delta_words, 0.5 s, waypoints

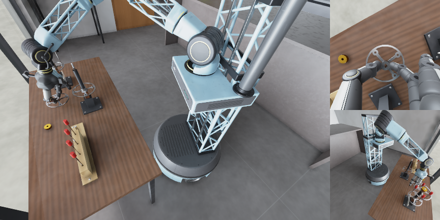R -581 608 601, -21 98 0, -1 0 100, 20, tips 0 -21 175, 30 102 174, 0 22 177, -30 97 175. Base. Camera 1422, 4 75 66, 100 -5 0

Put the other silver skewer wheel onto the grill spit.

R right 9 up 25 near 7 cw 1 close 15t500516493i500505497m500473488r500497501 B500500500
